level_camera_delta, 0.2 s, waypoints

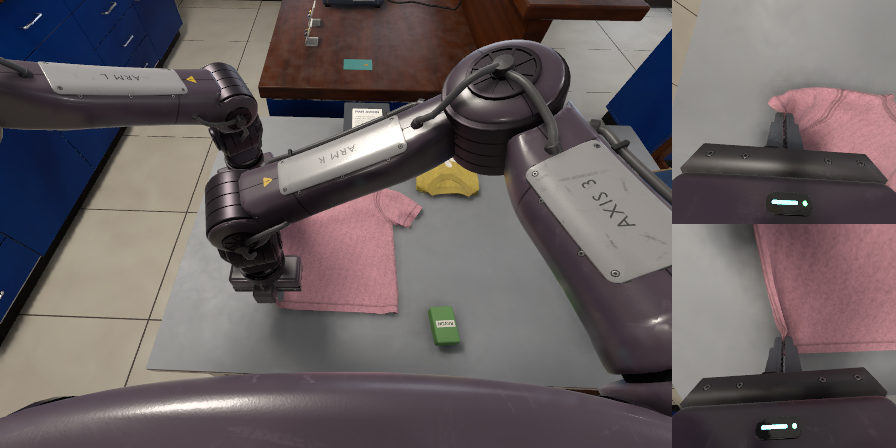R -113 582 211, 0 100 0, 100 0 0, 3. L -168 570 414, 0 100 0, 89 0 45, 3. Base. Head 0 57. Camera 605, 0 84 54, 100 0 0

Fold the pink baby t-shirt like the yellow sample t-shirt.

R503492500500500500499 L510480499500506500498 B500500500
